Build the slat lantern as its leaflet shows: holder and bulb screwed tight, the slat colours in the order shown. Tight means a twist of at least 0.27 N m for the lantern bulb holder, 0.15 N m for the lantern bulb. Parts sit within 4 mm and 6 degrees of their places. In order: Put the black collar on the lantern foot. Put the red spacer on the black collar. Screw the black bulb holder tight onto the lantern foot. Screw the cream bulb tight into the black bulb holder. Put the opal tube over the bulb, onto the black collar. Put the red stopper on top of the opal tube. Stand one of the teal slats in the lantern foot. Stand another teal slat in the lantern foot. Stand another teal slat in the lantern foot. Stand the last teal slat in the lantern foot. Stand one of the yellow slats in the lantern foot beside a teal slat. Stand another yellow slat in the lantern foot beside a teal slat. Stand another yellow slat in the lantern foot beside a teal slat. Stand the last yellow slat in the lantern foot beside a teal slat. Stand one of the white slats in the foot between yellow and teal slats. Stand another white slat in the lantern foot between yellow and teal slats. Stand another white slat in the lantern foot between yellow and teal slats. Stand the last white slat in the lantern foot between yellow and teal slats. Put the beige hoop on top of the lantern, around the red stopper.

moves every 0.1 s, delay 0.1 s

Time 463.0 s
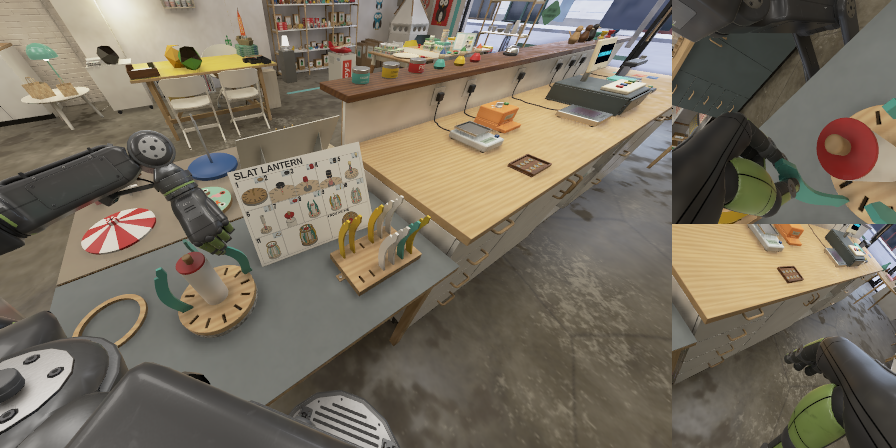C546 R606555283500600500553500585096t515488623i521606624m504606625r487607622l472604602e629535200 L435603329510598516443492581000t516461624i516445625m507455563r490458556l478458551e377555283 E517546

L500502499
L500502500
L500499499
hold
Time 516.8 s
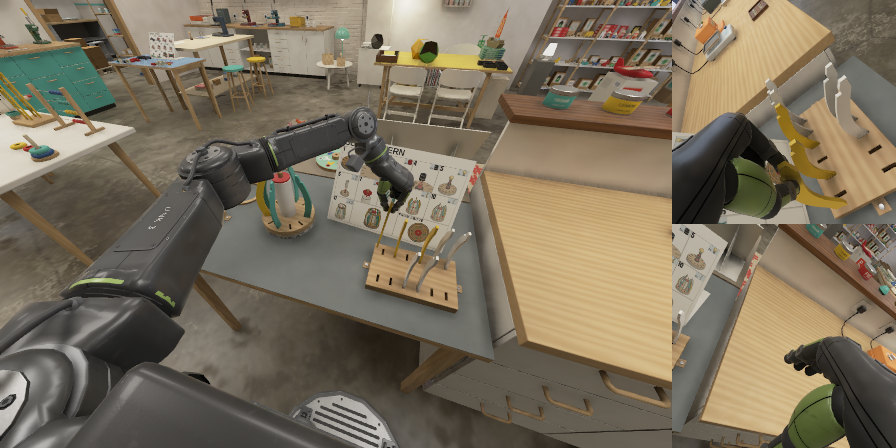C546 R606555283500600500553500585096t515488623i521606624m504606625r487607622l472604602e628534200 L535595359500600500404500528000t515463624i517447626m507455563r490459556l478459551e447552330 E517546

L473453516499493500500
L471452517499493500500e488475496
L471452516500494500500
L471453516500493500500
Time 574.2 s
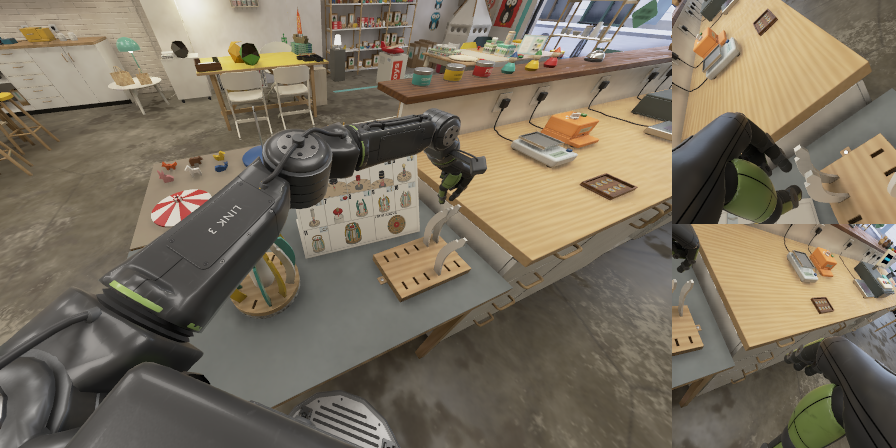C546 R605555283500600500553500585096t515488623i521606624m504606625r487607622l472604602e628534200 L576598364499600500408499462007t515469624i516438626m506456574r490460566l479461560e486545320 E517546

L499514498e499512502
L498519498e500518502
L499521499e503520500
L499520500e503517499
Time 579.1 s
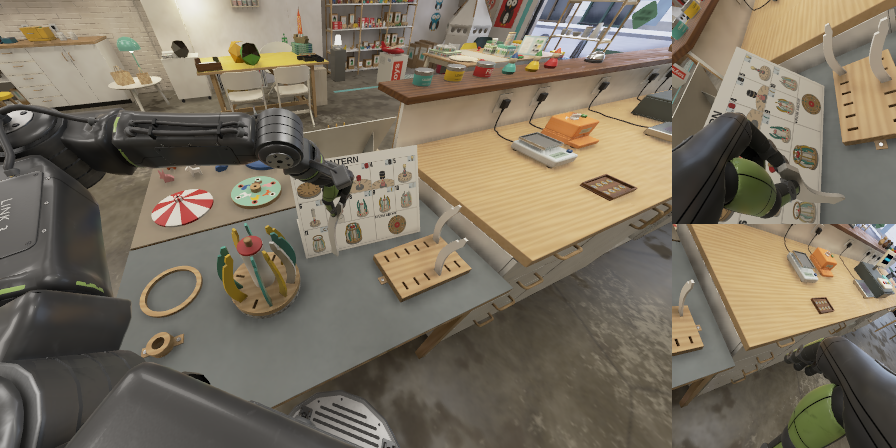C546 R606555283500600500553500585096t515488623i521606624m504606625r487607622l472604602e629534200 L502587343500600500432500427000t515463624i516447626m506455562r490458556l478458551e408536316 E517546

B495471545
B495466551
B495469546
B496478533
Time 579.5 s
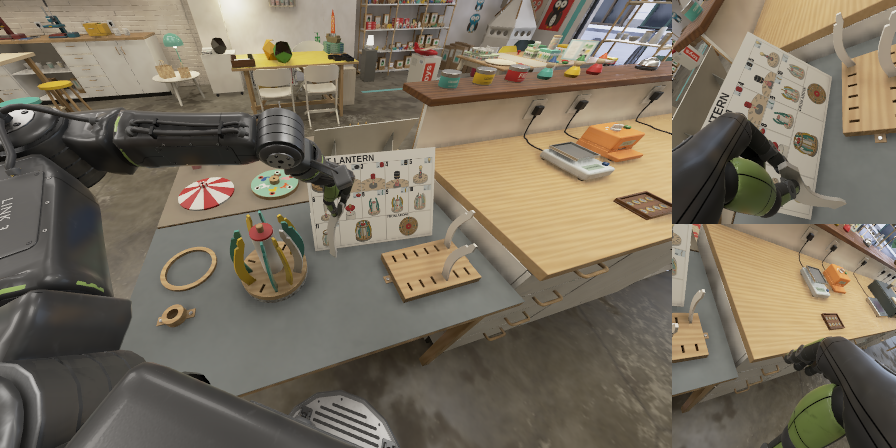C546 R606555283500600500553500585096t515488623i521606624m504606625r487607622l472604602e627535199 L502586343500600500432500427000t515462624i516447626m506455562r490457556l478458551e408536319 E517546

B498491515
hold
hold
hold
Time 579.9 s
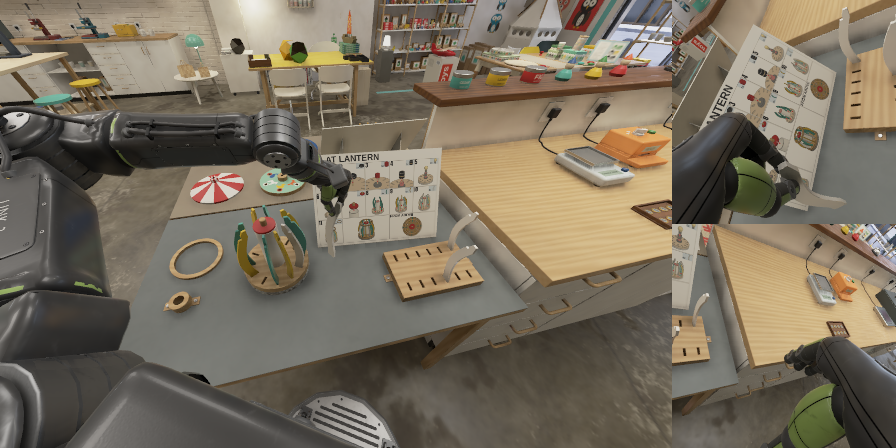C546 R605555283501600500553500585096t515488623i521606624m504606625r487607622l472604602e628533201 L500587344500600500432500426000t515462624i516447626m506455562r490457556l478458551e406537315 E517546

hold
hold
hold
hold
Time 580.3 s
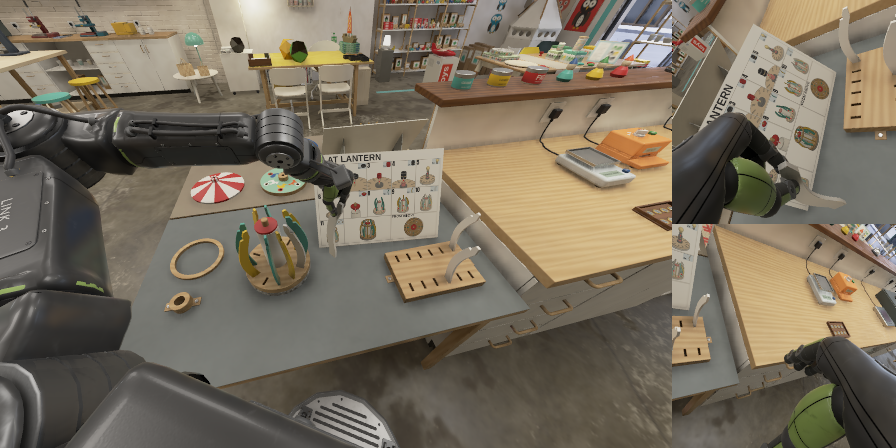C546 R606555283500600500553500585096t515488623i521606624m504606625r487607622l472604602e628534200 L501587343500600500432500427000t515462624i516447626m506455562r490457556l478458551e407536316 E517546

hold
hold
L496489500500498500500
L494476499500496500500
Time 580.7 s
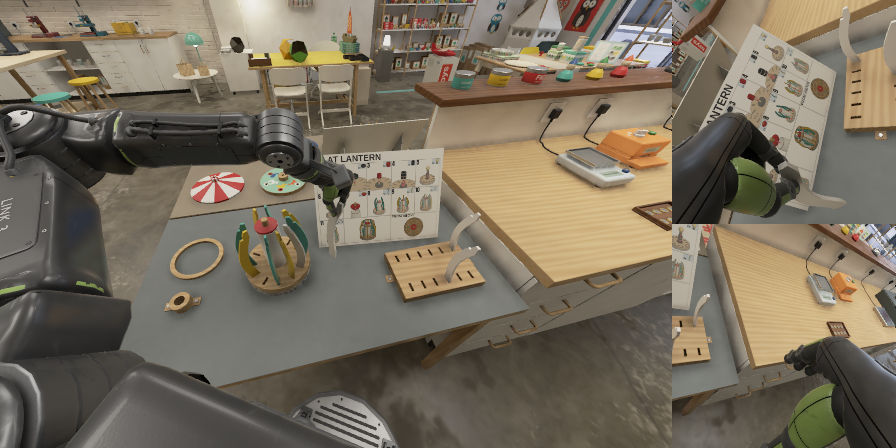C546 R606555283500600500553500585096t515488623i521606624m504606625r487607622l472604602e629534200 L501586343500600500432500426000t515462624i516447626m506455562r490457556l478458551e408536316 E517546

L489461501500494500500
L483452502500492500500
L477448503500491500500e490481486
L472450503500492500500
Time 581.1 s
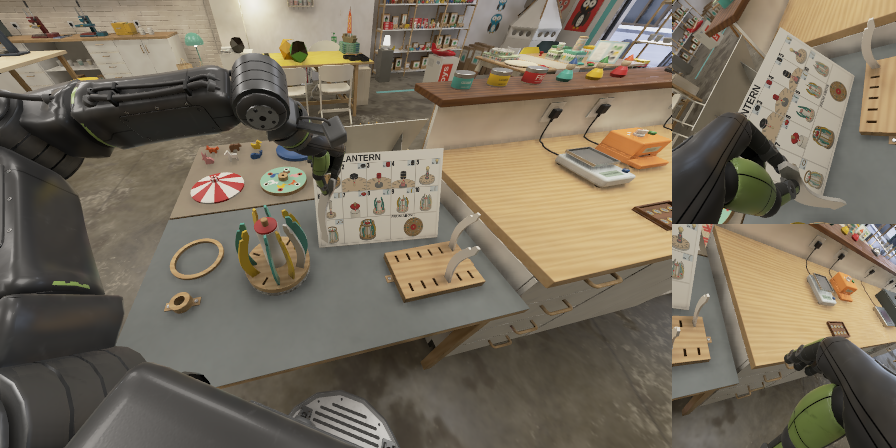C546 R606555283500600500553500585096t515488623i521606624m504606625r487607622l472604602e629534200 L496569345500600500440500420000t515462624i516447626m506455562r490457556l478458551e405531313 E517546

L466455504500492500500
L462460505500493500500
L456466506500494500500
L451472506500495500500
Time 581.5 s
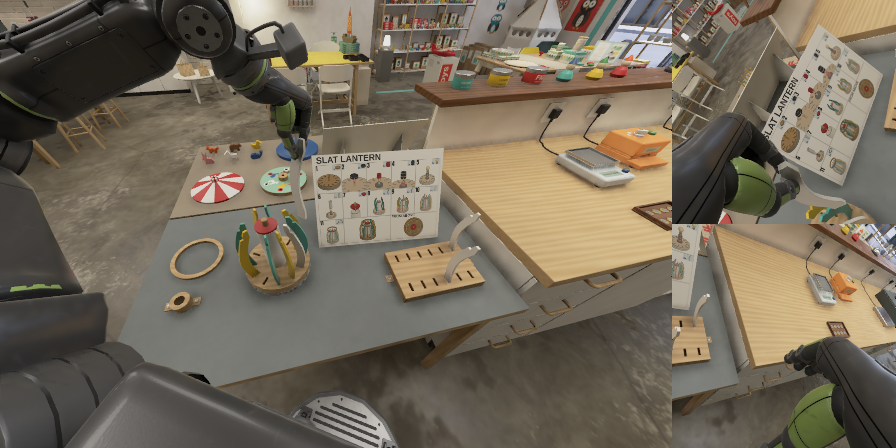C546 R606555283500600500553500585096t515488623i521606624m504606625r487607622l472604602e629534200 L481551347500600500450500414000t515462624i516447626m506455562r490457556l478458551e399527306 E517546

L447481507500495500500
L444490508500496500500e477513479
L444503508500496501500e476518477
L446513509500497501500e477524478
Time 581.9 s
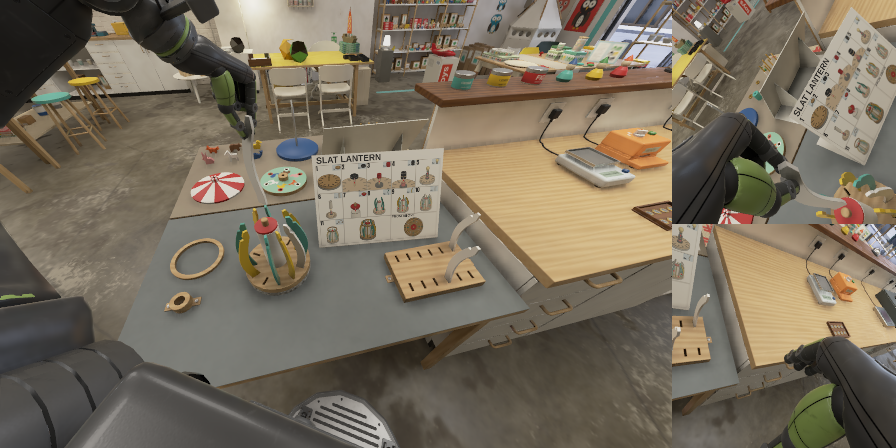C546 R606555283500600500553500585096t515488623i521606624m504606625r487607622l472604602e629534200 L458544351501600500456500410000t515462624i516447626m506455562r490457556l478458551e389532297 E517546

L451523509500497500500t503488495e479526478
L457531508500497500500
L464539507500497501500
L471544506500497501500
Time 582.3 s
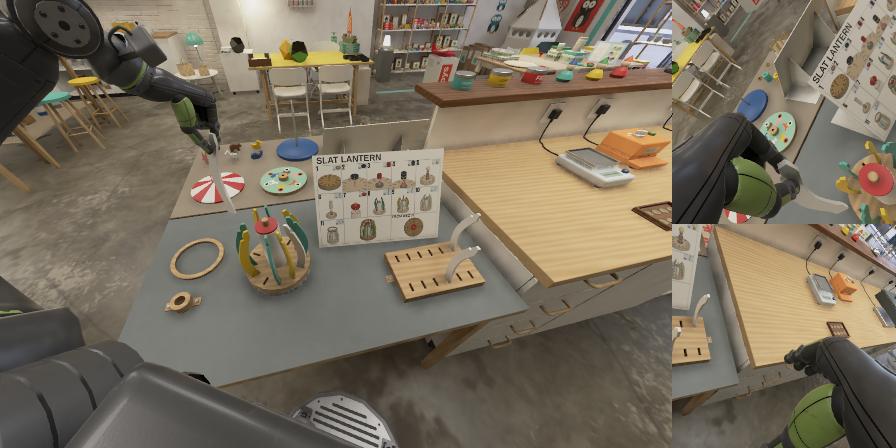C546 R606555283500600500553500585096t515488623i521606624m504606625r487607622l472604602e629534200 L438556355500600500460500408000t515462624i516447626m506455562r490457556l478458551e380543288 E517546

L478549505500496500500
L483553505500496500500
L488554504501496500500
L493552503501496500500
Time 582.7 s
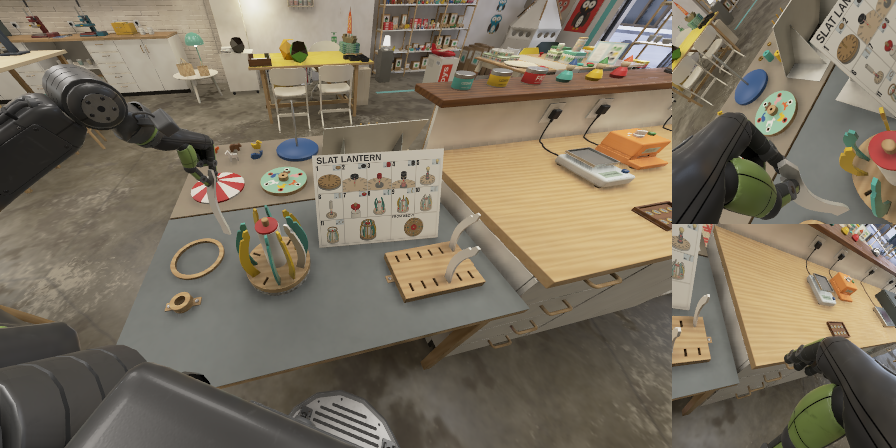C546 R606555283500600500553500585096t515488623i521606624m504606625r487607622l472604602e629534200 L429578358500600499465499406000t515462624i516447626m506455562r490457556l478458551e375552279 E517546

L497540501500497500500
L500526500500498500500
L501513500
hold
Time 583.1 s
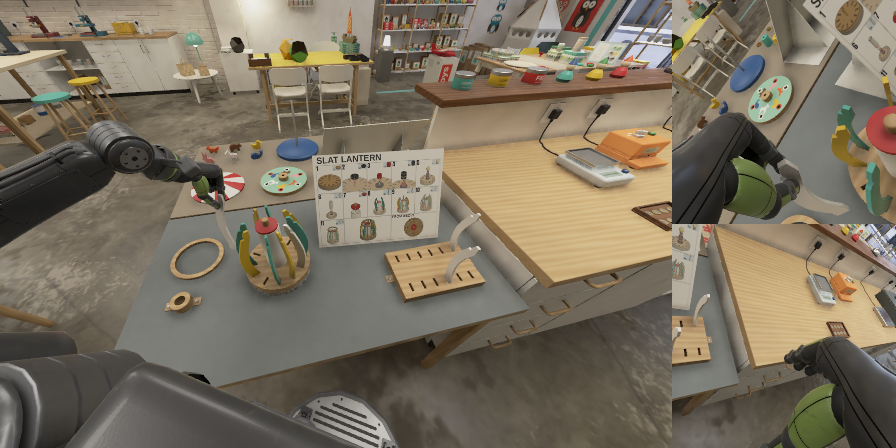C546 R606555283500600500553500585096t515488623i521606624m504606625r487607622l472604602e629534200 L427594358500600499469500405000t515462624i516447626m506455562r490457556l478458551e374555275 E517546

L500499499
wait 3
L501499500
L502499501
hold
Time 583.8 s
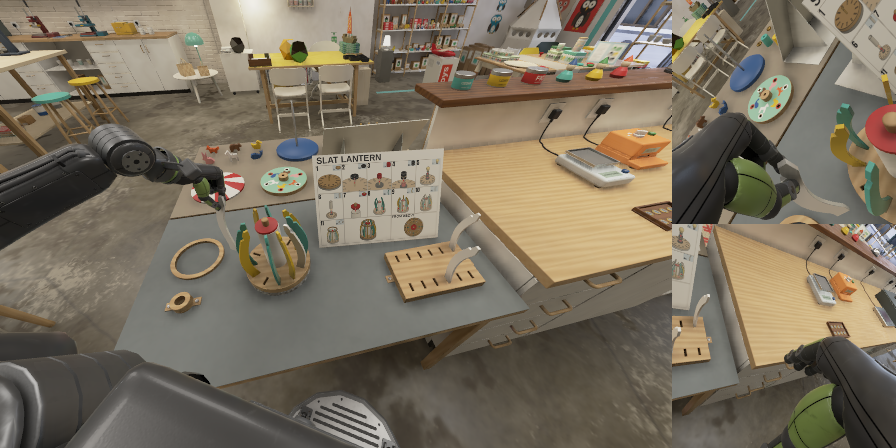C546 R606555283500600500553500585096t515488623i521606624m504606625r487607622l472604602e629534200 L427594358500600500469500405000t515462624i516447626m506455562r490457556l478458551e374555275 E517546

L501499500500499500500
hold
L500499499
L502500498501500500500
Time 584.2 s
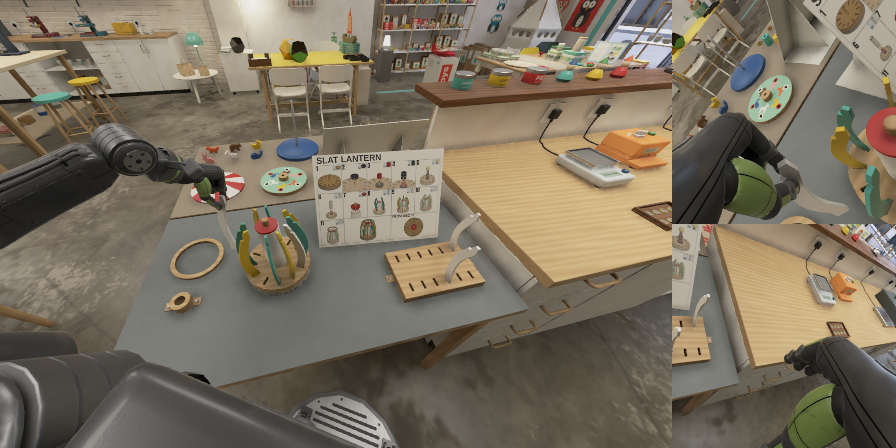C546 R606555283500600500553500585096t515488623i521606624m504606625r487607622l472604602e629534200 L428594359500600500470500405000t515462624i516447626m506455562r490457556l478458551e374555275 E517546

L506501496504500499500
L512503493507499499500
L519505492508499498500
L524507493507499498500
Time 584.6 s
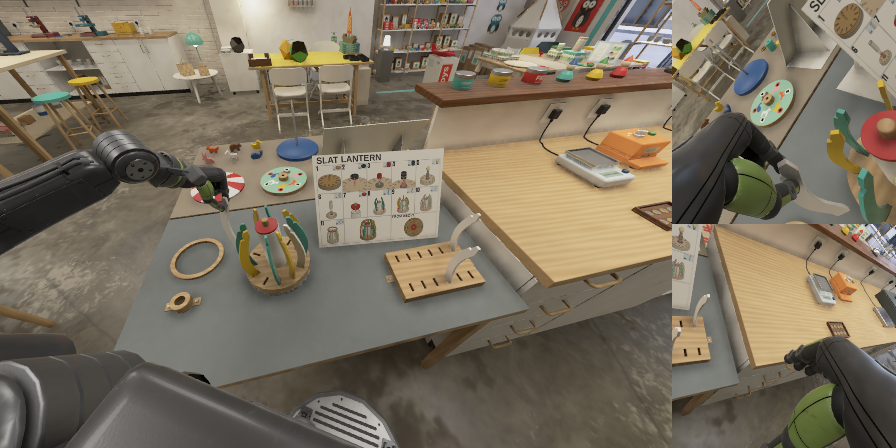C546 R606555283500600500553500585096t515488623i521606624m504606625r487607622l472604602e629534200 L430595357501600505470505405000t515462624i516447626m506455562r490457556l478458551e373556273 E517546

L524509496505499499500
L520508499
L513506501
L507503501
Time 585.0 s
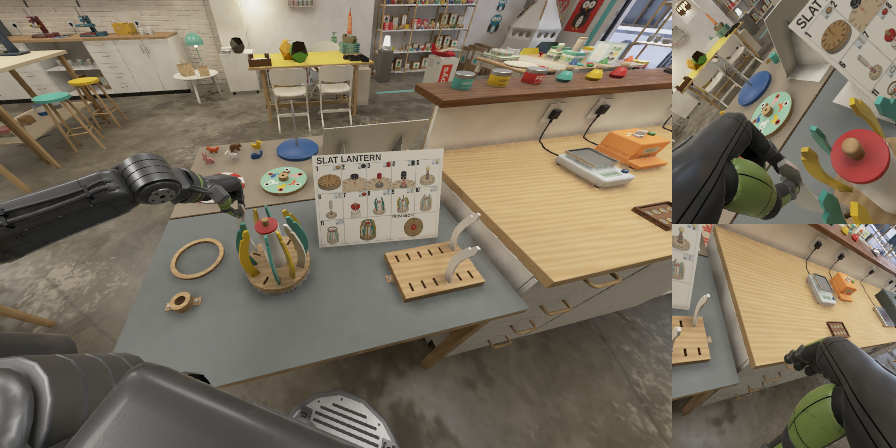C546 R606555283500600500553500585096t515488623i521606624m504606625r487607622l472604602e629534200 L440599356503599513471513405000t515462624i516447626m506455562r490457556l478458551e374555275 E517546

hold
hold
hold
Lt502489497i502513495
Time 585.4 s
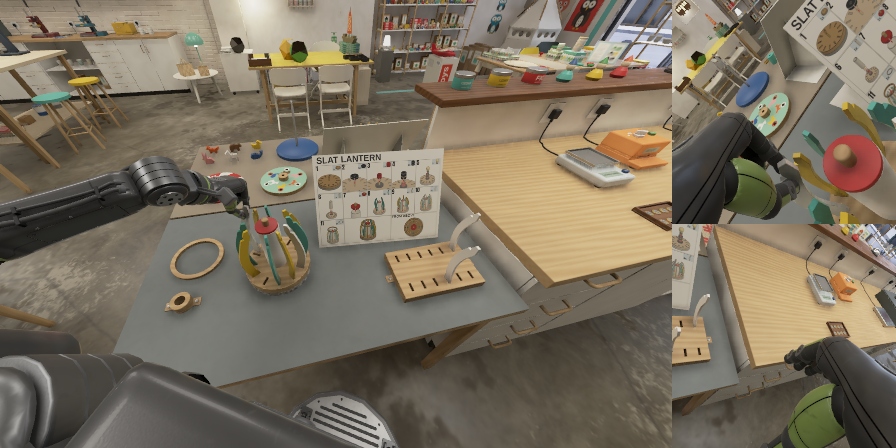C546 R606555283500600500553500585096t515488623i521606624m504606625r487607622l472604602e629534200 L442600356503599513471513405000t515462624i516447626m506455562r490457556l478458551e375555277 E517546

L499500498
L498501497500499500500
L498501496500498500500
L498500496
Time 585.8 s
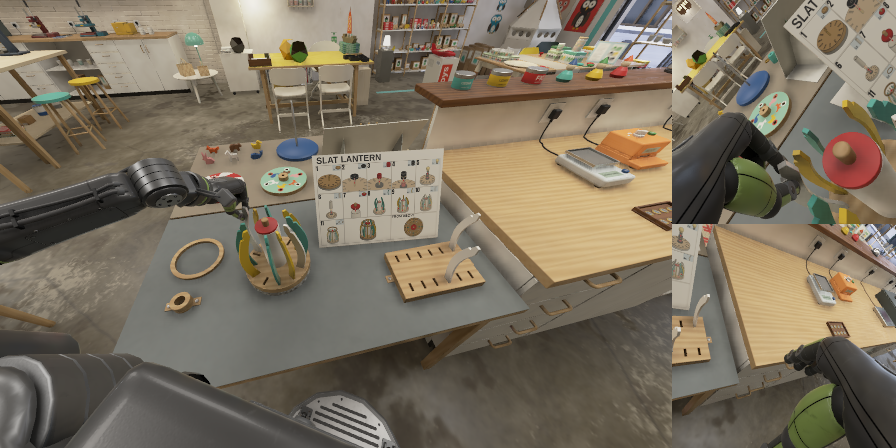C546 R606555283500600500553500585096t515488623i521606624m504606625r487607622l472604602e629534200 L441600356503599513472513405000t515463624i516447626m506455562r490457556l478458551e374555276 E517546

L498500496500499499500
L498501497500499499500
L499502498500499500500
L500502499
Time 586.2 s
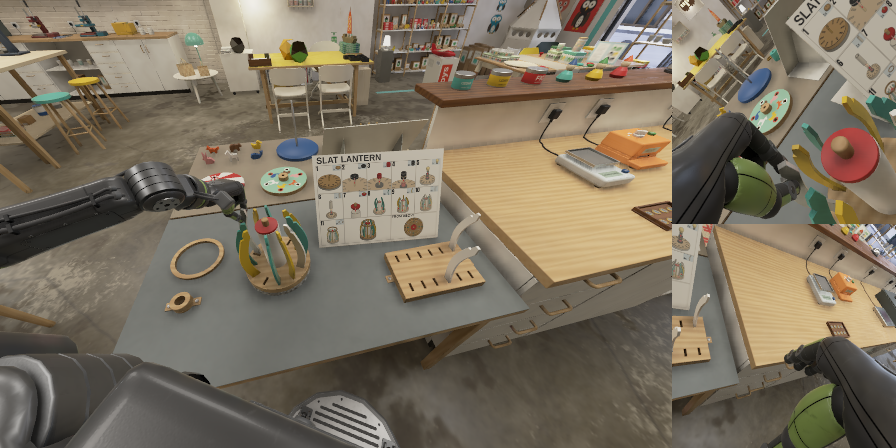C546 R606555283500600500553500585096t515488623i521606624m504606625r487607622l472604602e629534200 L440601354503599513474513404000t515463624i516447626m506455562r490457556l478458551e374555274 E517546

L500502500
L500502500
L500502500
L500499500
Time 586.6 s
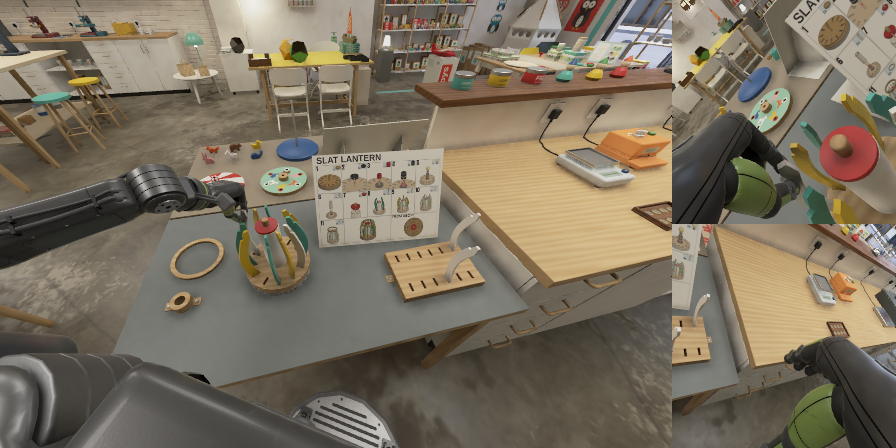C546 R606555283500600500553500585096t515488623i521606624m504606625r487607622l472604602e629534200 L440602354503599513474514404000t515463624i516447626m506455562r490457556l478458551e374555275 E517546

hold
hold
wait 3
L500498500
L501497501
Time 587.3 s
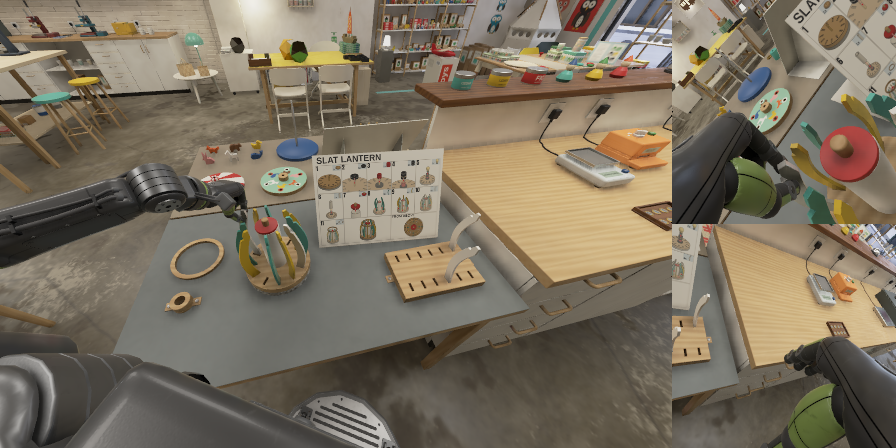C546 R606555283500600500553500585096t515488623i521606624m504606625r487607622l472604602e629534200 L440602355503599513474513404000t515463624i516447626m506455562r490457556l478458551e374555275 E517546

L502495503
L503494504
L503495504
L502497503
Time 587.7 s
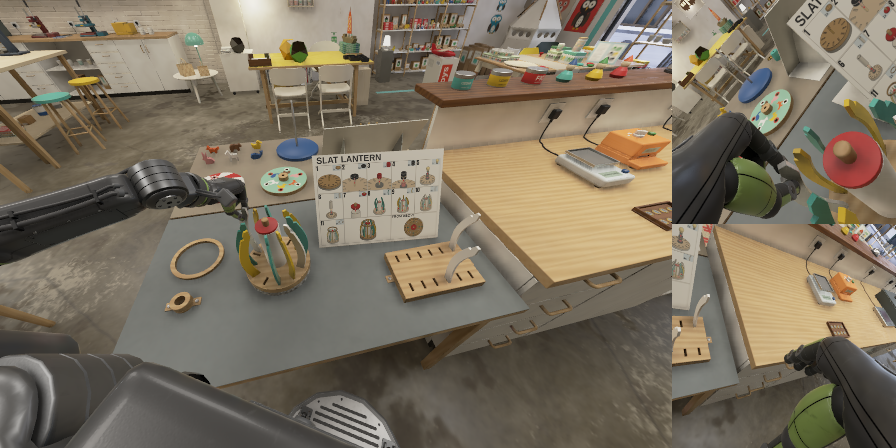C546 R606555283500600500553500585096t515488623i521606624m504606625r487607622l472604602e629534200 L441600356503599513474513404000t515463624i516447626m506455562r490457556l478458551e374555276 E517546

L501498501
hold
hold
hold
L499500497
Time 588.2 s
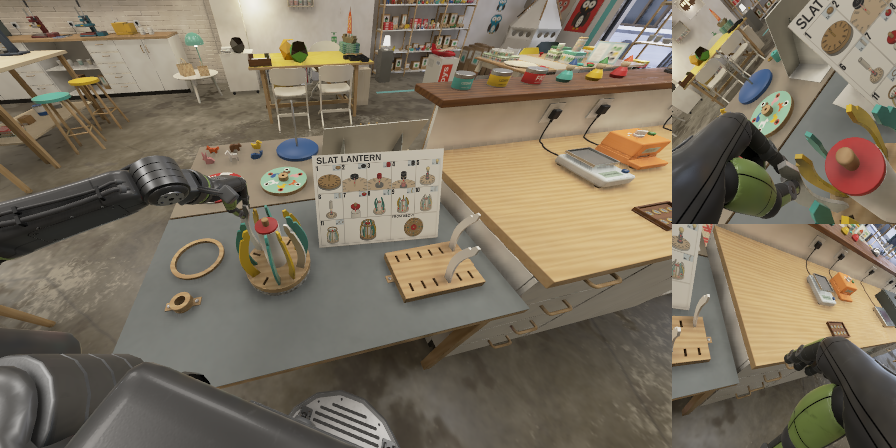C546 R606555283500600500553500585096t515488623i521606624m504606625r487607622l472604602e629534200 L442599357503599513474513404000t515463624i516447626m506455562r490457556l478458551e375555277 E517546

L499501496500499501500
L499502496499499501500
L499502496499500501500
L498501496499500501500
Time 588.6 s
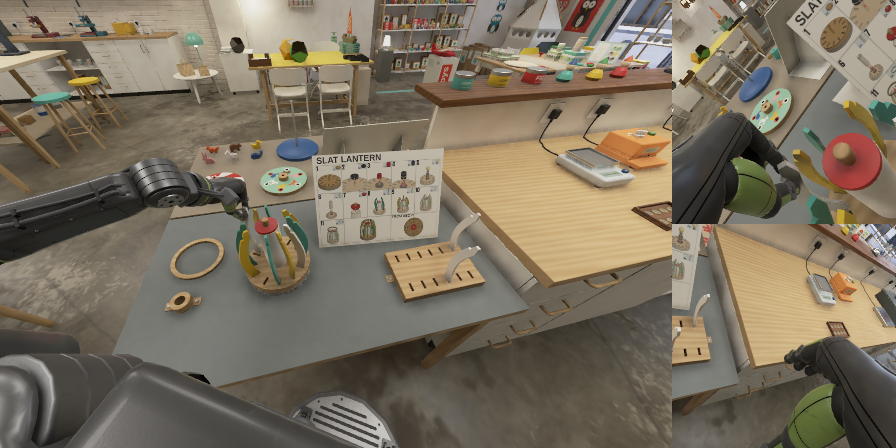C546 R606555283500600500553500585096t515488623i521606624m504606625r487607622l472604602e629534200 L441600355502599512475512404000t515463624i516447626m506455562r490457556l478458551e374555277 E517546

L499501496
L499501498
L499502499
L500502500
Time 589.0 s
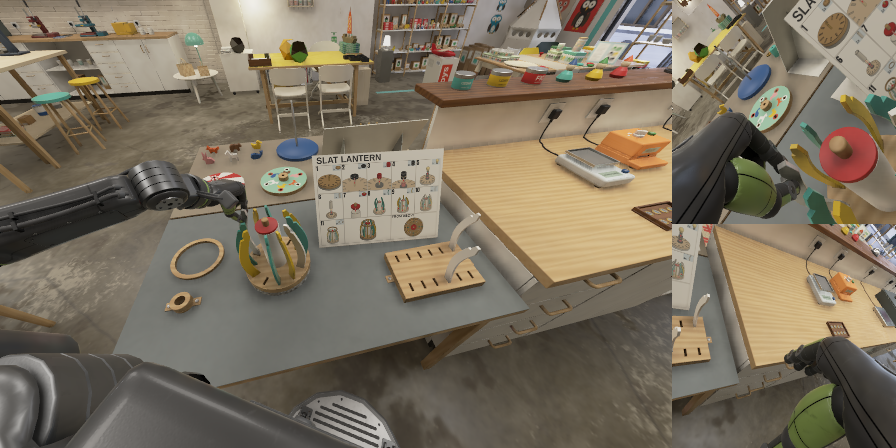C546 R606555283500600500553500585096t515488623i521606624m504606625r487607622l472604602e629534200 L441601354501599512475512404000t515463624i516447626m506455562r490457556l478458551e374555276 E517546

L500502500
L500502500
L500502499
L500503499
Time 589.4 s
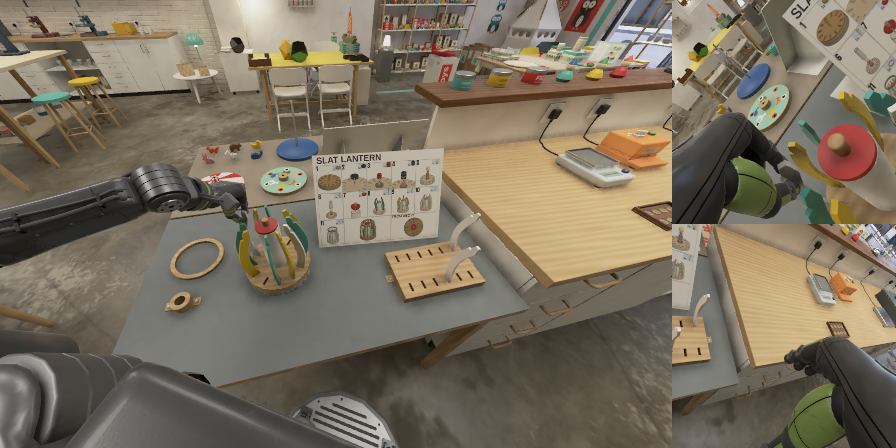C546 R606555283500600500553500585096t515488623i521606624m504606625r487607622l472604602e629534200 L441603354501599512475511404000t515463624i516447626m506455562r490457556l478458551e374555276 E517546

L500504499
L500504500
L500504500t502487496
L500504500
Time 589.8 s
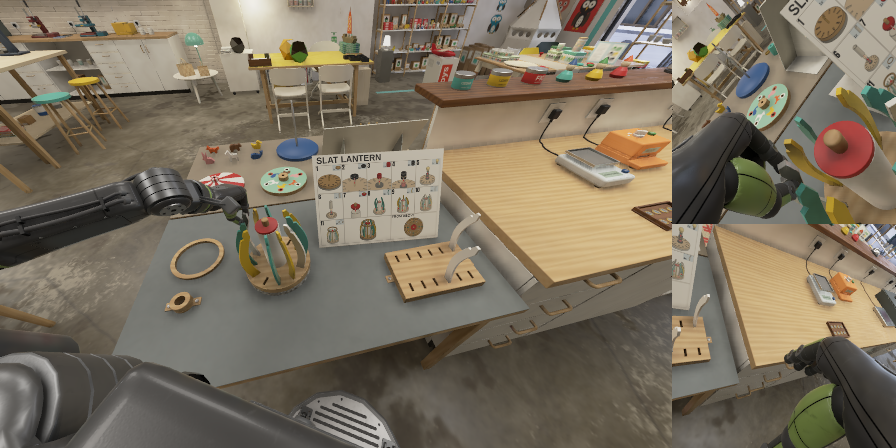C546 R606555283500600500553500585096t515488623i521606624m504606625r487607622l472604602e629534200 L441604354501599512475512404000t515463624i516447626m506455562r490457556l478458551e374555276 E517546

L500504499
L500504499
L500504499
L500504500
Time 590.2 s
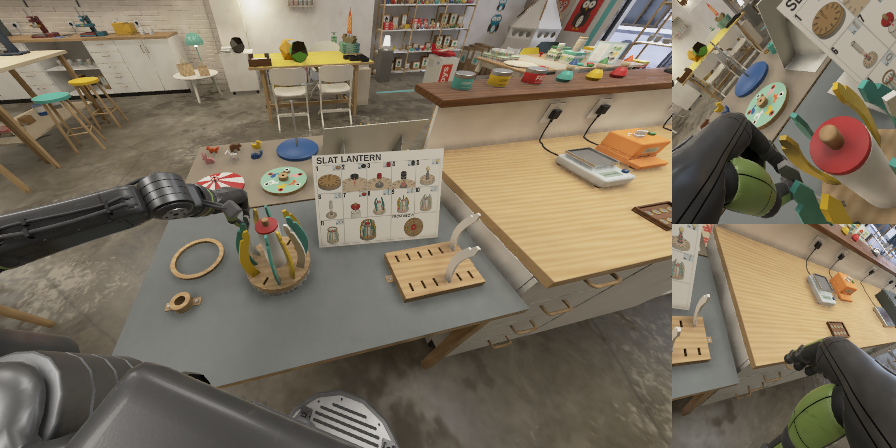C546 R606555283500600500553500585096t515488623i521606624m504606625r487607622l472604602e629534200 L441607354502599512475512404000t515463624i516447626m506455562r490457556l478458551e374555276 E517546

L500499500
hold
hold
hold
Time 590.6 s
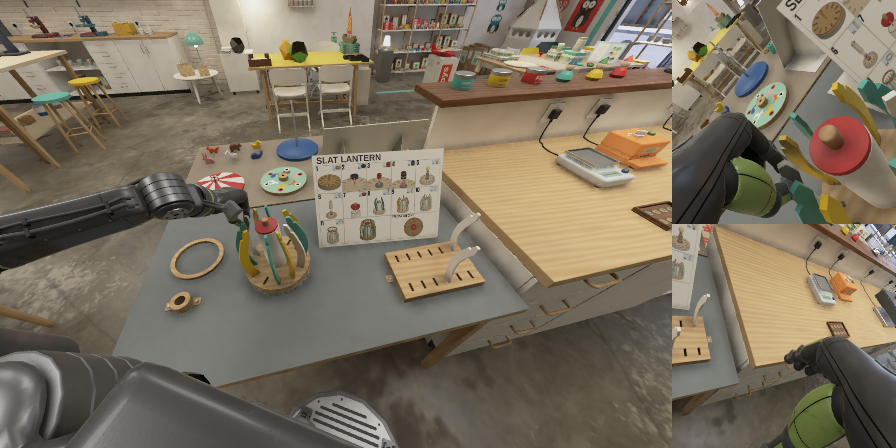C546 R606555283500600500553500585096t515488623i521606624m504606625r487607622l472604602e629534200 L441607354501599512475512404000t515462624i516447626m506455562r490457556l478458551e374555276 E517546

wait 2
Lt502489496i502512496
Lt501495498i501506498
L500500499500499500500t500501500i500500499
Lt500502500i500498500
Lt500504500i499496500
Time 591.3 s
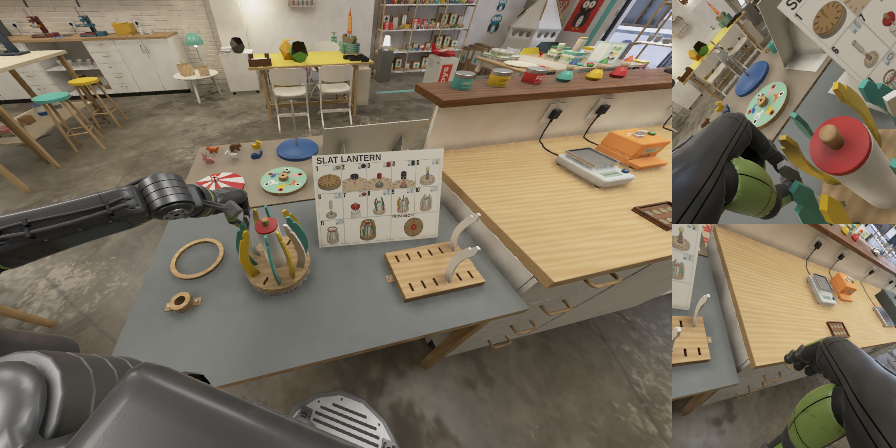C546 R606555283500600500553500585096t515488623i521606624m504606625r487607622l472604602e629534200 L441607354501599512476512404000t515464624i516446626m506455562r490457556l478458551e374555276 E517546

L500499500t500507500i499491500m500501503r500502502l500501502
Lm500501504r500501504l500501503
Lt500501500i499495499m500501508r501503505l501502506
Li500499500m500500505r500501506l501501504
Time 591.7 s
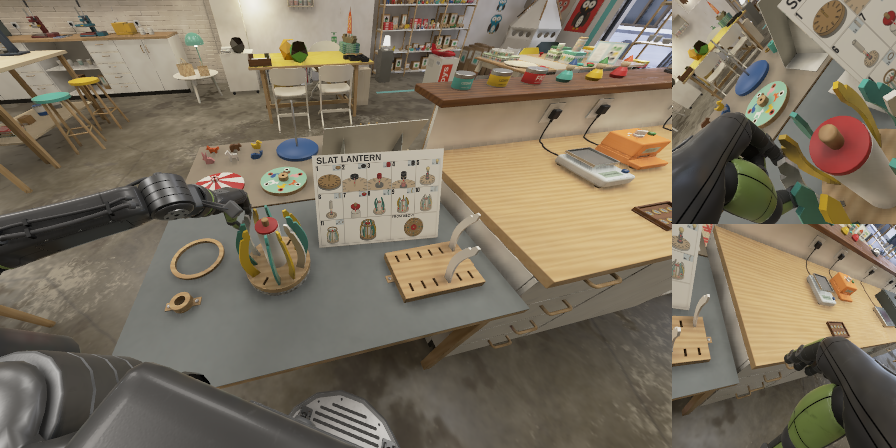C546 R606555283500600500553500585096t515488623i521606624m504606625r487607622l472604602e629534200 L441607354501599512476511404008t515470624i515438626m507456565r490459559l478459553e374555276 E517546

L500498499m500500503r500500504
L500493499m500500502r500500504l500500502
L500486500m500500502r500500502
L501478500500501500500m500500502r500500502l500500502
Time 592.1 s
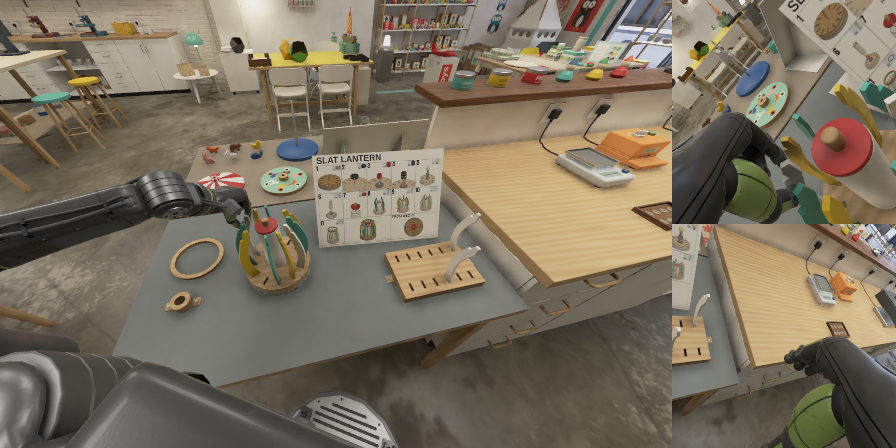C546 R606555283500600500553500585096t515488623i521606624m504606625r487607622l472604602e629534200 L441605354501599512476512404006t515468624i516438626m507456570r490460564l478460557e374555276 E517546

L503471500500502500500t500501500m500500502
L512468498500506500500m500500502r500500501
L522470497499512500500m500500502
L535473496499517501500l501501501
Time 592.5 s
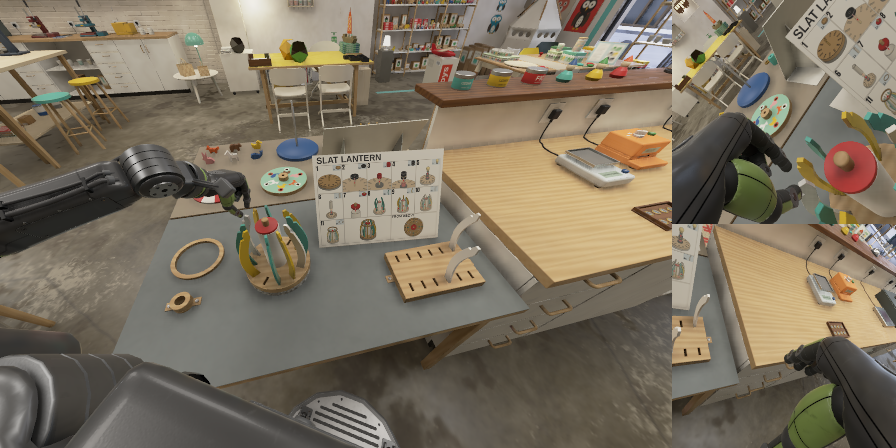C546 R606555283500600500553500585096t515488623i521606624m504606625r487607622l472604602e629534200 L444593354502599511469512406007t515469624i516438626m507457573r490460566l478460559e375554277 E517546

L546476495499519501500
L553481493499519501500
L555485492498518500500e521482535
L556488492498517500500
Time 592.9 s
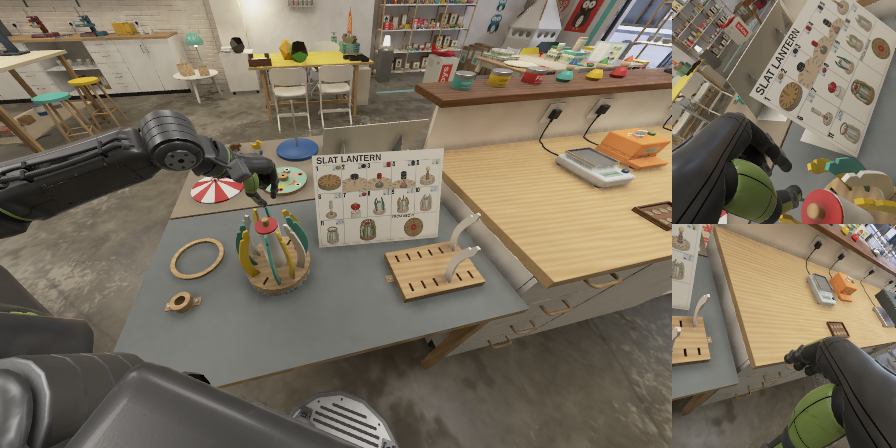C546 R606555283500600500553500585096t515488623i521606624m504606625r487607622l472604602e629534200 L464584351503600509444509417007t515469624i516438626m507457574r490460566l479461559e380549289 E517546

L557491492499515501500
L557495491499514501500
L557497491499512500500
L557499490499511500500e541487532
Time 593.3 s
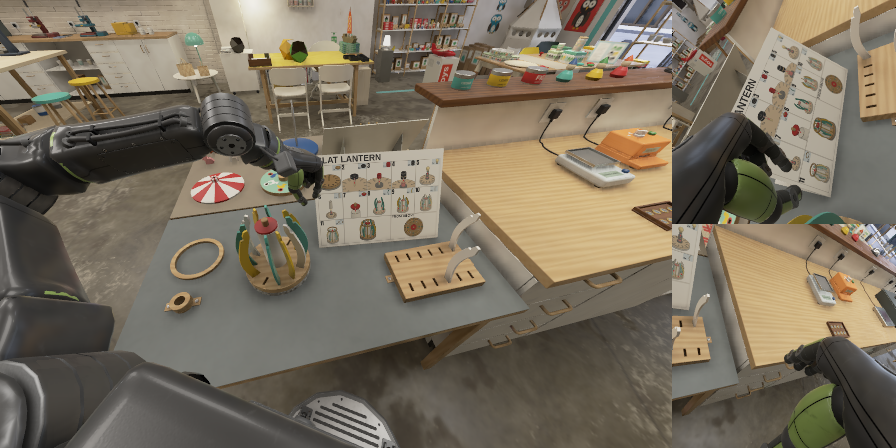C546 R606555283500600500553500585096t515488623i521606624m504606625r487607622l472604602e629534200 L489581347504600505427506432007t515469624i516438626m507457574r490460566l479461559e394542306 E517546

L557500490500511500500e544487529
L556501490500510500500
L556503490500510501500
L556505490500509501500
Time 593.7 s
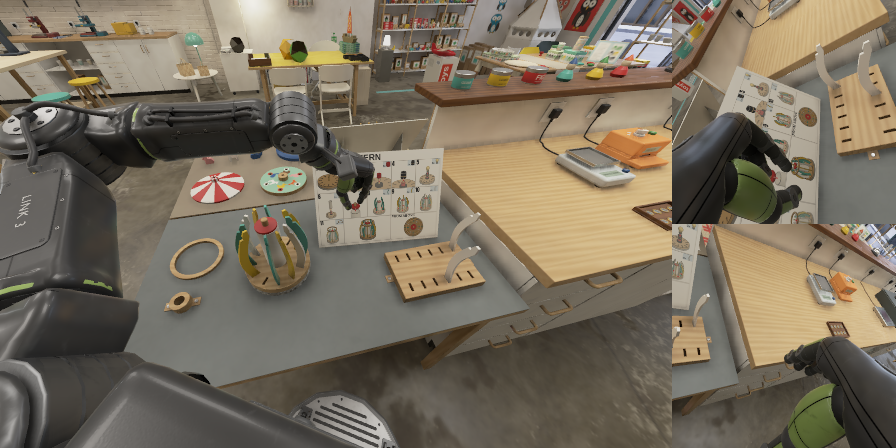C546 R606555283500600500553500585096t515488623i521606624m504606625r487607622l472604602e629534200 L514582343503600503417504444007t515469624i516438626m507457574r490460566l479461559e413537319 E517546

L556506490499509500500e552497517
L555508490499509500500e552499513
L554509490500508500500e553501509
L554510490500508500500
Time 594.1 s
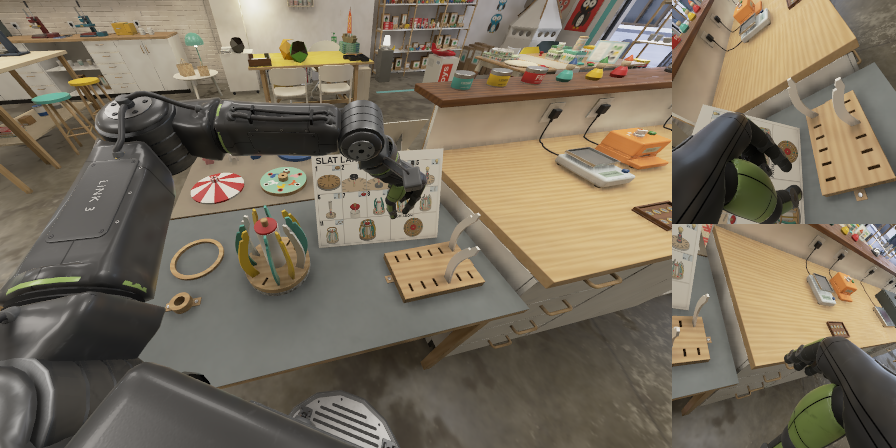C546 R606555283500600500553500585096t515488623i521606624m504606625r487607622l472604602e628534200 L539586339502600501410502456007t515469624i516438626m507457574r490460566l479461559e436536327 E517546

L554510490500508501500
L554511490500509500500
L553513491501509500500
L549514492501508500500e551513491
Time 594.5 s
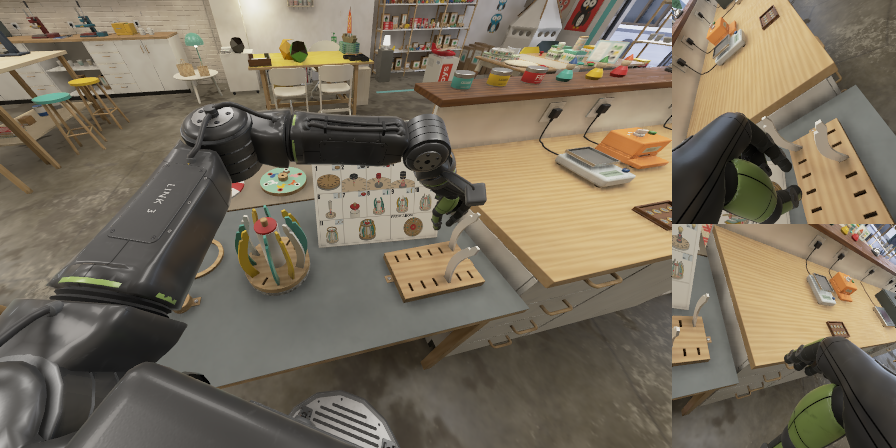C546 R606555283500600500553500585096t515488623i521606624m504606625r487607622l472604602e628534200 L563591334500600500405500468007t515469624i516438626m507457574r490460566l479461559e460539328 E517546

L543513492500507500500e547510488
L531510495500505500500e535510489
L519506497501504500500
L508502499
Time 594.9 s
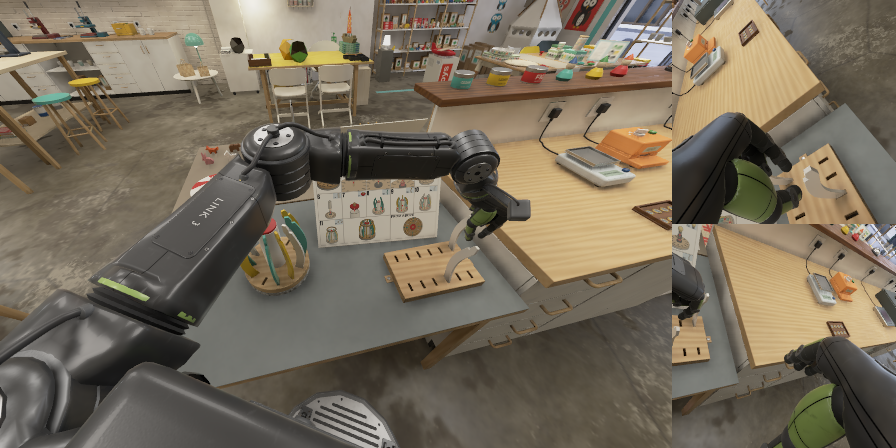C546 R605555283500600500553500585096t515488623i521606624m504606625r487607622l472604602e628534200 L580596331499600499403499478007t515469624i516438626m507457574r490460566l479461559e479544323 E517546

hold
L498499500
hold
hold
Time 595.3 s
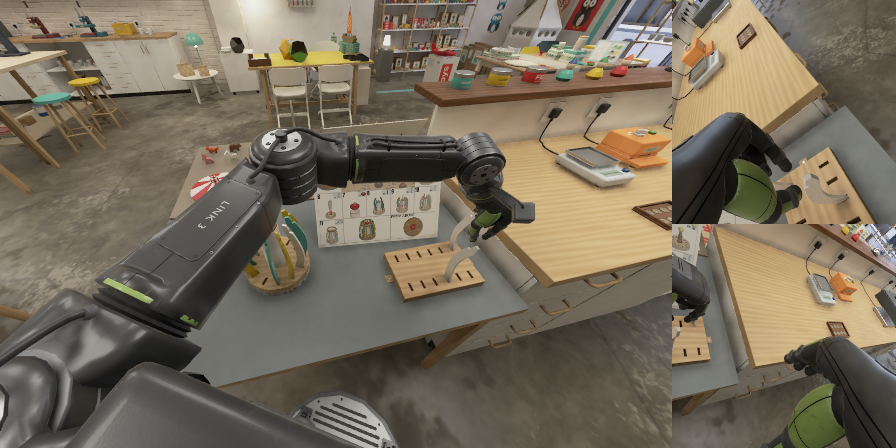C546 R605555283500600500553500585096t515488623i521606624m504606625r487607622l472604602e628534200 L582597331499600500402499479007t515469624i516438626m507457574r490460566l479461559e481545322 E517546

hold
hold
L497498499
hold
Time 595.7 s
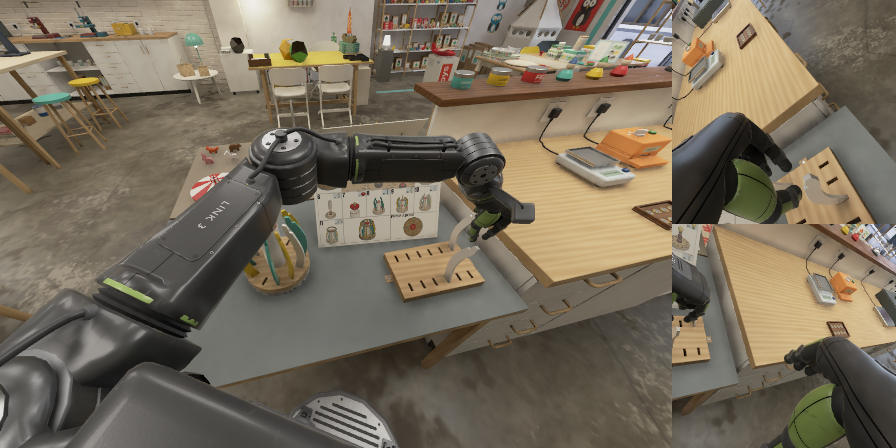C546 R605555283500600500553500585096t515488623i521606624m504606625r487607622l472604602e628534200 L582597331499600500402499479007t515469624i516438626m507457574r490460566l479461559e481545322 E517546

hold
hold
L499503500
L499509500500500499500
L498515500e500514501
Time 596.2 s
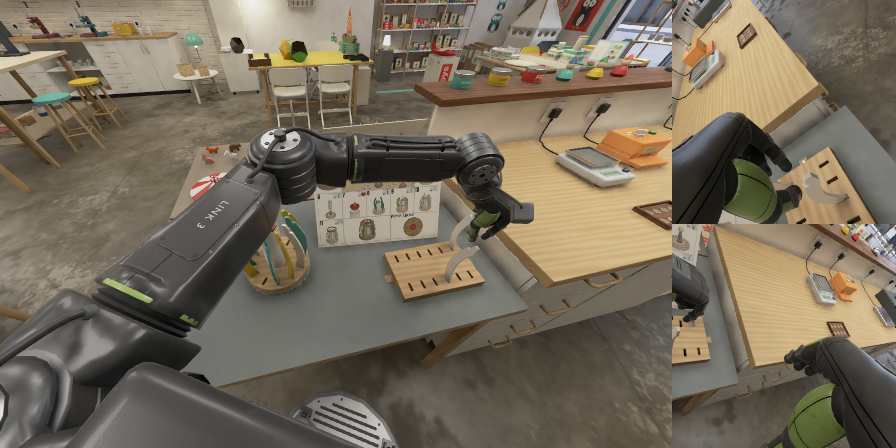C546 R605555283500600500553500585096t515488623i521606624m504606625r487607622l472604602e628534200 L581597331499600500402499479007t515469624i516438626m507457574r490460566l479461559e481546323 E517546

L498520500e501520501
L498521499e501521501
L499519499e502514500
L499517499
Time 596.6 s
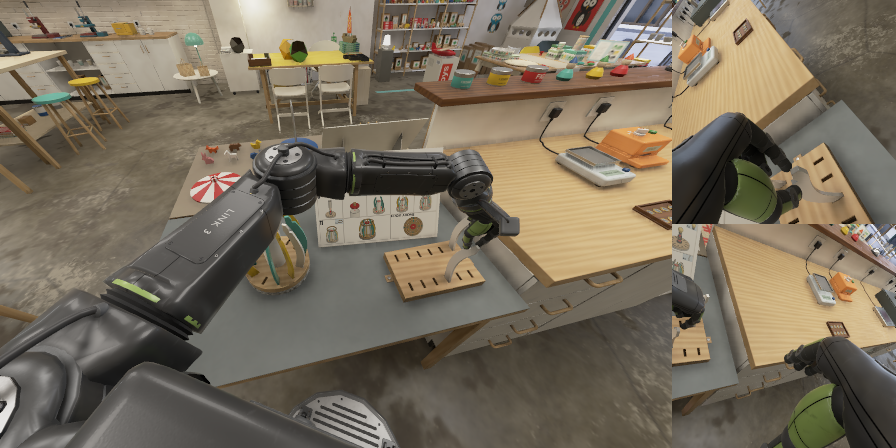C546 R605555283500600500553500585096t515488623i521606624m504606625r487607622l472604602e628534200 L581605331500600500402500479007t515469624i516438626m507457574r490460566l479461559e481553323 E517546

L499511499t500496500i500506500
L498503500
L498500500t500496500i501507500
Lt500496500i501507499
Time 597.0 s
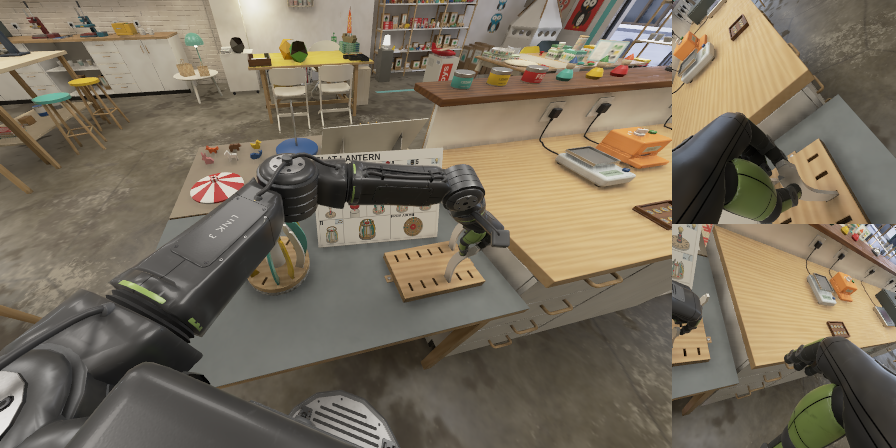C546 R605555283500600500553500585096t515488623i521606624m504606625r487607622l472604602e628534200 L581610331500600500402500479002t515467624i516442626m507457574r490460566l479461559e481555323 E517546

Lt500496500i501506499
Lt500498500i500504500
Lt501496498i501505498
Lt501492497i502509497m500500498r500500497l500500498
